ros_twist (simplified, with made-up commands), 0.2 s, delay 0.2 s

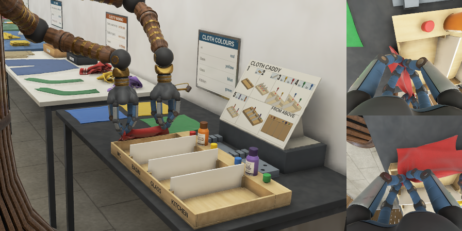R 505 -19 918, 7 -13 -99, 93 -35 12, 0, tips 0 -7 176, 21 0 179, -1 10 176, -21 -1 179. L 668 78 918, 7 -12 -99, 93 -35 11, 0, tips 0 7 176, 21 0 180, 0 -13 178, -21 0 179. Base. Camera 745 -1799 1521, -2 96 -29, 100 4 3

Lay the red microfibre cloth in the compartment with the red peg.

right_twist: {linear: {x: 0.039, y: -0.069, z: -0.030}, angular: {x: -0.16, y: -0.09, z: 0.00}}
right_gripper: {position: 0.000}
right_thumb: {thumb_x: 0.000, thumb_y: 0.000, thumb_z: 0.000}
right_index: {index_x: 0.000, index_y: 0.000, index_z: 0.000}
right_middle: {middle_x: 0.000, middle_y: 0.000, middle_z: 0.000}
right_ring: {ring_x: 0.000, ring_y: 0.000, ring_z: 0.000}
left_twist: {linear: {x: 0.038, y: -0.068, z: -0.026}, angular: {x: -0.16, y: -0.09, z: 0.00}}
left_gripper: {position: 0.000}
left_thumb: {thumb_x: 0.000, thumb_y: 0.000, thumb_z: 0.000}
left_index: {index_x: 0.000, index_y: 0.000, index_z: 0.000}
left_middle: {middle_x: 0.000, middle_y: 0.000, middle_z: 0.000}
left_ring: {ring_x: 0.000, ring_y: 0.000, ring_z: 0.000}
cmd_vel: {linear: {x: 0.000, y: 0.000}, angular: {z: 0.00}}
